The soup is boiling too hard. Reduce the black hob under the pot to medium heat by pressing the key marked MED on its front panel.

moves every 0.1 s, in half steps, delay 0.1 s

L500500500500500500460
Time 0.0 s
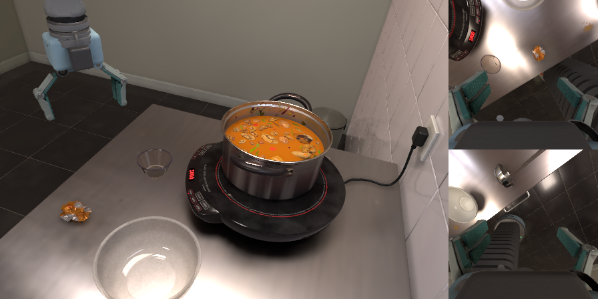C537 R341581243500600500418500442120e308542289 L440584388500600500419500442120e417508441

L513506500495504496460
L535518501491510487460
L549528498489514482460e493638530
L555534490489514480460
L556536484490514478460
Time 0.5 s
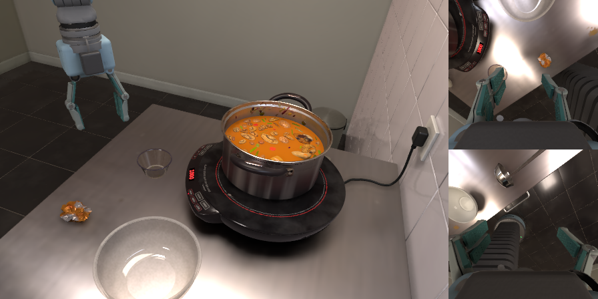C537 R341581243500600500419500442120e308542289 L447587387508599493415503448063e417524445

L568540476494514475460
L583546467496514470466
L593554461500514467500
L596554463507512466500
L586548466511510470500
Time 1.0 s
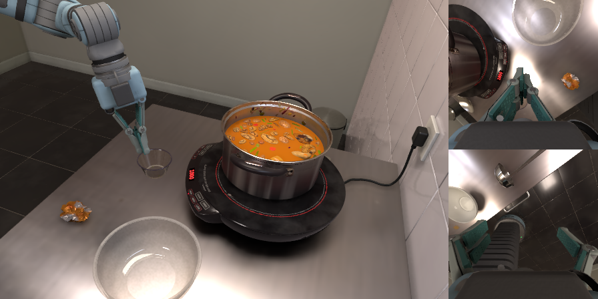C537 R341581243500600500419500442120e308542289 L468600380528595486411521459000e414554436

L566538471512510475500
L542524480510508483500
L517506492505504489500
hold
L499498502
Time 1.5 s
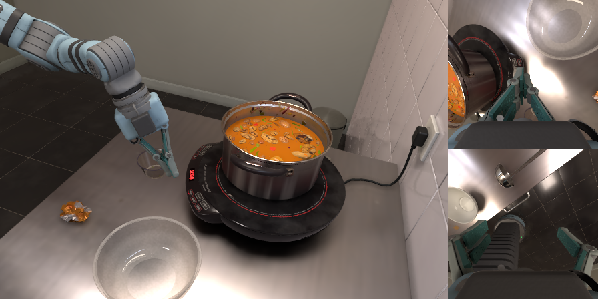C537 R341581242500600500419500442120e308542289 L480607375540591491412536468000e412565419

hold
L512522497
L535556492
L544578489
L544578491
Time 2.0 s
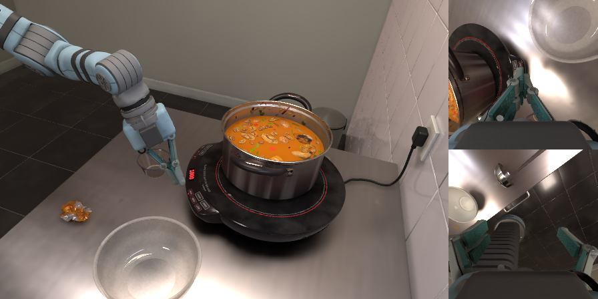C537 R341580243500600500419500442120e308542289 L485614374540591491412536468000e412567415

L531566494
L518550499
L510534502
L507524503
L504516502
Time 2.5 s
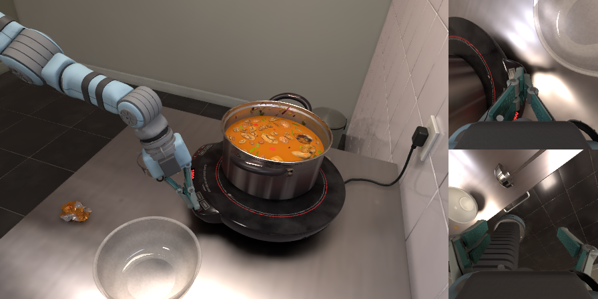C537 R341581243500600500419500442120e308542289 L491629374541591491412536468000e413565402

hold
hold
L502508501
hold
L498494499
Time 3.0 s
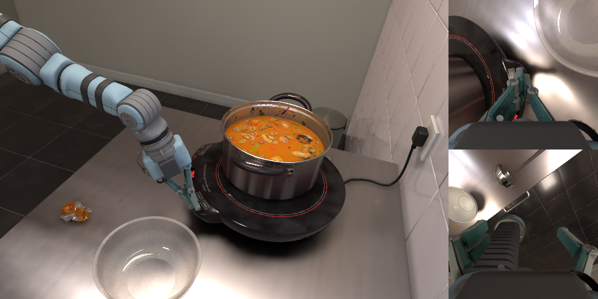C537 R341581243500600500419500442120e308542289 L491629374541591491413537467000e413564401

L493472497
L479446493
L457426493500500500540
L439420494500500500540
L434430496499500502540
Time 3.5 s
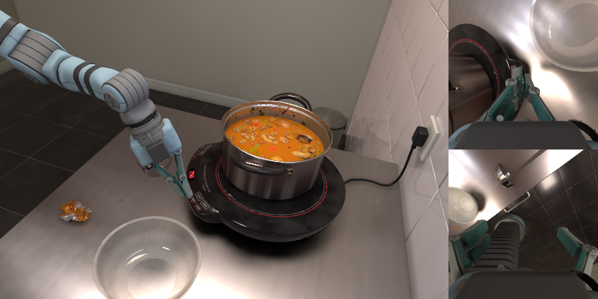C537 R341581242500600500419500442120e308542289 L485617373543590492413538467009e411568410

L444448497498500504540
L463470499500500504540
L480486500500502504540
L491494500501500503540
L497500501501500503532
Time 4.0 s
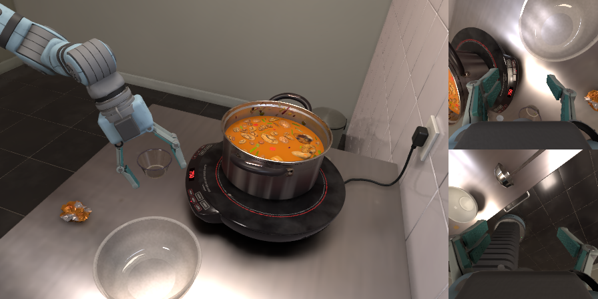C537 R341581243500600500419500442120e308542289 L475607372542590491413537467098e410568420

hold
hold
hold
hold
hold
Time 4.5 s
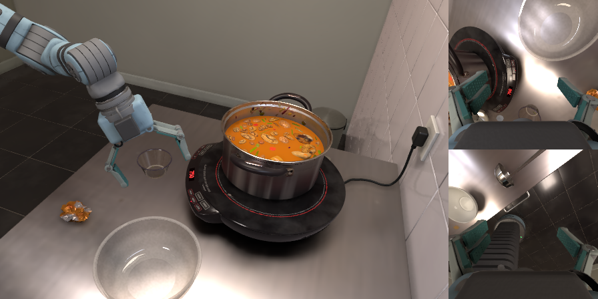C537 R341581243500600500419500442120e308542289 L474607372541591491413537467120e410568419

hold
hold
hold
hold
hold
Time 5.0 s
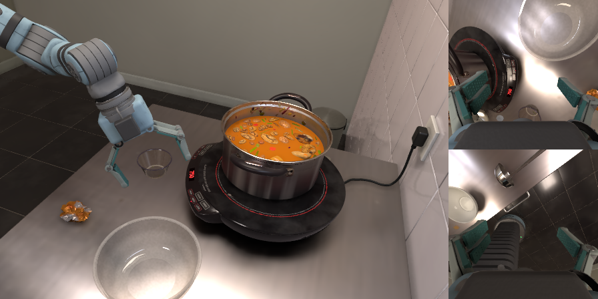C537 R341581243500600500419500442120e308542289 L474607372541591491413537467120e410568419

hold
hold
hold
hold
hold
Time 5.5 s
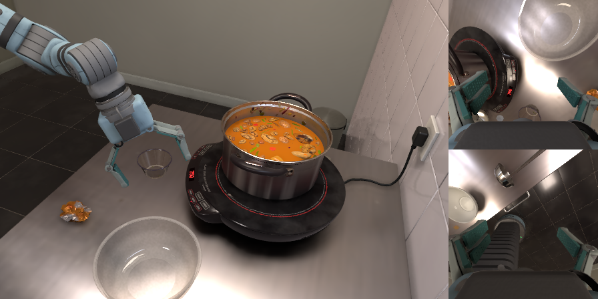C537 R341581243500600500419500442120e308542289 L474607372541591491413537467120e410568419

done
